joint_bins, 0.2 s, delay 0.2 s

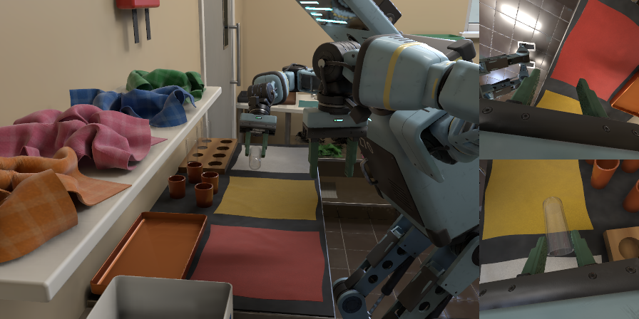R joints 109 77 -84 136 -81 46 -26, 399 -184 67, 22 67 -71, 97 -22 9, 38. L joints -7 114 63 131 120 -95 -34, 344 292 187, 0 1 -100, 100 -9 0, 59. Torso joints 387. Base. Camera 645 1041 498, -15 -93 -34, -99 16 -1

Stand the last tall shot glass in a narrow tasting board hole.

134 123 131 125 126 146 121 65 128 128 128 128 128 128 128 137 128 128 128 128
